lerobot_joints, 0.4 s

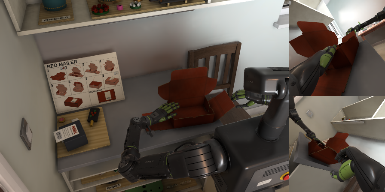R joints 6 38 5 88 121 -67 -82, 466 -259 849, 38 66 -65, 30 57 76, 38, tips 15 20 124, 21 73 125, 4 73 125, -12 73 122, -27 76 109. L joints 36 41 -47 74 133 -52 -84, 511 123 787, 11 -63 -77, -30 71 -63, 29, tips 55 -104 74, 27 -144 97, 4 -154 102, -17 -145 98, -40 -121 86. Torso joints 364. Base. Camera -335 487 1794, 72 -19 -66, -29 -96 -3
{"right_j1.pos": 5.7, "right_j2.pos": 37.8, "right_j3.pos": 5.2, "right_j4.pos": 87.8, "right_j5.pos": 120.6, "right_j6.pos": -67.3, "right_j7.pos": -81.9, "right_grip.pos": 39, "right_thumb_x.pos": 15.1, "right_thumb_y.pos": 20.4, "right_thumb_z.pos": 124.5, "right_index_x.pos": 20.7, "right_index_y.pos": 73.1, "right_index_z.pos": 124.9, "right_middle_x.pos": 4.2, "right_middle_y.pos": 73.2, "right_middle_z.pos": 125.5, "right_ring_x.pos": -12.2, "right_ring_y.pos": 73.5, "right_ring_z.pos": 121.5, "right_little_x.pos": -27.0, "right_little_y.pos": 75.8, "right_little_z.pos": 109.1, "left_j1.pos": 36.0, "left_j2.pos": 40.6, "left_j3.pos": -47.1, "left_j4.pos": 74.1, "left_j5.pos": 132.7, "left_j6.pos": -51.7, "left_j7.pos": -84.1, "left_grip.pos": 30, "left_thumb_x.pos": 54.9, "left_thumb_y.pos": -104.4, "left_thumb_z.pos": 73.7, "left_index_x.pos": 27.0, "left_index_y.pos": -143.6, "left_index_z.pos": 96.7, "left_middle_x.pos": 4.5, "left_middle_y.pos": -153.7, "left_middle_z.pos": 101.9, "left_ring_x.pos": -17.4, "left_ring_y.pos": -144.6, "left_ring_z.pos": 97.9, "left_little_x.pos": -40.4, "left_little_y.pos": -120.8, "left_little_z.pos": 86.3, "t1.pos": 363.7, "forward.pos": 0.0, "left.pos": 0.0, "turn_left.pos": 0.0}

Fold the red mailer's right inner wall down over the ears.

{"right_j1.pos": 5.7, "right_j2.pos": 37.9, "right_j3.pos": 5.2, "right_j4.pos": 87.7, "right_j5.pos": 120.6, "right_j6.pos": -67.4, "right_j7.pos": -81.9, "right_grip.pos": 39, "right_thumb_x.pos": 15.0, "right_thumb_y.pos": 19.8, "right_thumb_z.pos": 124.7, "right_index_x.pos": 20.6, "right_index_y.pos": 72.4, "right_index_z.pos": 124.8, "right_middle_x.pos": 4.2, "right_middle_y.pos": 73.3, "right_middle_z.pos": 125.6, "right_ring_x.pos": -12.6, "right_ring_y.pos": 73.2, "right_ring_z.pos": 121.6, "right_little_x.pos": -27.1, "right_little_y.pos": 75.8, "right_little_z.pos": 109.0, "left_j1.pos": 36.2, "left_j2.pos": 40.2, "left_j3.pos": -47.3, "left_j4.pos": 73.3, "left_j5.pos": 132.3, "left_j6.pos": -51.9, "left_j7.pos": -84.3, "left_grip.pos": 31, "left_thumb_x.pos": 53.5, "left_thumb_y.pos": -103.9, "left_thumb_z.pos": 75.4, "left_index_x.pos": 27.0, "left_index_y.pos": -143.6, "left_index_z.pos": 96.7, "left_middle_x.pos": 4.7, "left_middle_y.pos": -153.4, "left_middle_z.pos": 101.3, "left_ring_x.pos": -17.3, "left_ring_y.pos": -144.0, "left_ring_z.pos": 98.3, "left_little_x.pos": -41.7, "left_little_y.pos": -121.1, "left_little_z.pos": 84.6, "t1.pos": 363.6, "forward.pos": 0.1, "left.pos": 0.2, "turn_left.pos": 0.0}
